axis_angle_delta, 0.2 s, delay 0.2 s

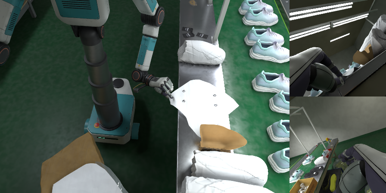R 598 -98 489, 18 87 -46, 98 -18 4, 93, tips 15 -10 122, 21 103 119, 4 105 123, -13 105 119, -28 101 98. L 168 417 9, 50 75 -44, -24 -37 -90, 0, tips 16 -40 124, 17 -52 120, 6 -35 79, -8 -28 66, -17 -31 57. Camera 862 354 919, -60 -6 -80, -10 99 0

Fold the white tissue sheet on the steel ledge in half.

right position: 0.0 0.0 0.0
left position: 0.3 0.5 1.3; rotation: -0.61 -0.54 0.58 11.6; gripper: 0.1; thumb: 0.4 -3.4 -1.9; index: 0.6 2.8 -1.5; middle: 0.1 0.1 -0.5; ring: 0.0 0.0 -0.3; little: 0.1 0.0 0.0
